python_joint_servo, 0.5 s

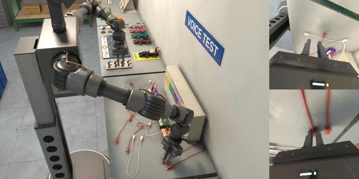R joints 75 27 -120 57 -70 12 -77, 506 -387 15, -30 -10 -95, 33 -94 0, 12. L joints 92 71 -117 114 -55 7 43, 390 390 152, -2 -34 -94, 100 4 -3, 24. Torso joints 841. Base. Camera 180 -1137 1086, 16 78 -60, 98 -20 0
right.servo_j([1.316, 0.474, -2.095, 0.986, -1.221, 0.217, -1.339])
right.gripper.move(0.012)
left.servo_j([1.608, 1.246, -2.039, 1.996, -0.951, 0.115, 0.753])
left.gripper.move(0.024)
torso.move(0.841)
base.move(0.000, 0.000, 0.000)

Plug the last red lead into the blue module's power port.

right.servo_j([1.497, 0.590, -2.022, 1.412, -1.226, 0.127, -1.094])
right.gripper.move(0.000)
left.servo_j([1.607, 1.245, -2.040, 1.996, -0.949, 0.114, 0.753])
